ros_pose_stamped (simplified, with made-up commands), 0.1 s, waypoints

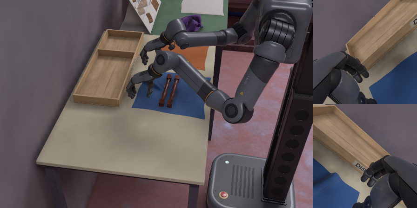R 575 -76 73, 4 -5 -100, 100 1 4, 46, tips 17 16 124, 26 78 125, 6 78 124, -15 78 121. L 570 159 68, 2 5 -100, -100 0 -2, 46, tips 17 -16 124, 26 -78 125, 6 -78 125, -15 -78 121. Base. Camera 227 1426 1120, 16 -75 -65, -98 -21 0
right_pose: {position: {x: 0.5746, y: -0.0764, z: 0.0732}, orientation: {x: 0.704, y: 0.709, z: -0.003, w: 0.031}}
right_gripper: {position: 0.0456}
right_thumb: {thumb_x: 0.0172, thumb_y: 0.0157, thumb_z: 0.1235}
right_index: {index_x: 0.0264, index_y: 0.0780, index_z: 0.1246}
right_middle: {middle_x: 0.0056, middle_y: 0.0776, middle_z: 0.1244}
right_ring: {ring_x: -0.0154, ring_y: 0.0781, ring_z: 0.1212}
left_pose: {position: {x: 0.5696, y: 0.1595, z: 0.0684}, orientation: {x: -0.708, y: 0.706, z: 0.010, w: 0.027}}
left_gripper: {position: 0.0461}
left_thumb: {thumb_x: 0.0168, thumb_y: -0.0157, thumb_z: 0.1236}
left_index: {index_x: 0.0264, index_y: -0.0781, index_z: 0.1247}
left_middle: {middle_x: 0.0056, middle_y: -0.0784, middle_z: 0.1250}
left_ring: {ring_x: -0.0154, ring_y: -0.0784, ring_z: 0.1213}
base: {forward: 0.0000, left: 0.0000, turn_left: 0.000}

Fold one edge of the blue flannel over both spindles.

right_pose: {position: {x: 0.5747, y: -0.0774, z: 0.0508}, orientation: {x: 0.704, y: 0.709, z: -0.001, w: 0.032}}
right_gripper: {position: 0.0460}
right_thumb: {thumb_x: 0.0173, thumb_y: 0.0154, thumb_z: 0.1236}
right_index: {index_x: 0.0262, index_y: 0.0782, index_z: 0.1246}
right_middle: {middle_x: 0.0056, middle_y: 0.0777, middle_z: 0.1245}
right_ring: {ring_x: -0.0157, ring_y: 0.0779, ring_z: 0.1212}
left_pose: {position: {x: 0.5701, y: 0.1587, z: 0.0457}, orientation: {x: -0.703, y: 0.711, z: 0.007, w: 0.026}}
left_gripper: {position: 0.0453}
left_thumb: {thumb_x: 0.0169, thumb_y: -0.0155, thumb_z: 0.1236}
left_index: {index_x: 0.0264, index_y: -0.0782, index_z: 0.1247}
left_middle: {middle_x: 0.0056, middle_y: -0.0785, middle_z: 0.1249}
left_ring: {ring_x: -0.0153, ring_y: -0.0776, ring_z: 0.1213}
